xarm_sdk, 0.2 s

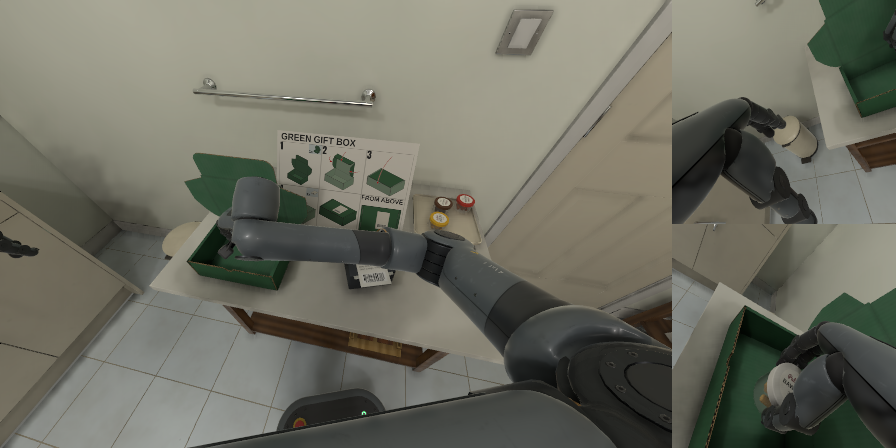R 498 165 133, 10 -4 -99, 64 77 3, 49, tips 17 12 124, 26 75 125, 6 79 125, -14 43 56. L 361 486 268, 0 0 -100, -100 0 0, 96, tips 17 13 122, 29 -106 123, 6 -107 125, -13 -40 67. Base. Head -8 48. Camera 128 -12 579, 66 -9 -74, -14 -99 0
right.set_servo_cartesian([497.6, 164.7, 133.3, 178.1, 5.6, 140.1])
right.set_gripper_position(431)
right.move_thumb(17.2, 12.0, 123.6)
right.move_index(26.1, 75.5, 124.7)
right.move_middle(5.6, 78.8, 124.7)
right.move_ring(-13.5, 42.6, 56.3)
left.set_servo_cartesian([361.2, 486.3, 268.0, 180.0, 0.0, -90.0])
left.set_gripper_position(850)
left.move_thumb(16.8, 13.0, 121.8)
left.move_index(29.1, -106.0, 123.5)
left.move_middle(5.6, -106.9, 124.6)
left.move_ring(-13.1, -40.1, 66.9)
base.move(0.0, 0.0, 0.0)
head.move(-8.0, 47.9)

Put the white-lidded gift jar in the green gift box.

right.set_servo_cartesian([497.7, 164.9, 133.1, 178.0, 5.6, 140.1])
right.set_gripper_position(299)
right.move_thumb(18.1, 28.8, 121.8)
right.move_index(25.3, 68.3, 123.8)
right.move_middle(5.6, 68.5, 122.6)
right.move_ring(-13.4, 42.7, 56.2)
left.set_servo_cartesian([361.5, 486.7, 267.7, 180.0, 0.0, -90.0])
left.move_thumb(16.9, 12.6, 122.0)
left.move_ring(-13.0, -40.1, 66.8)
base.move(0.1, 0.0, 0.0)
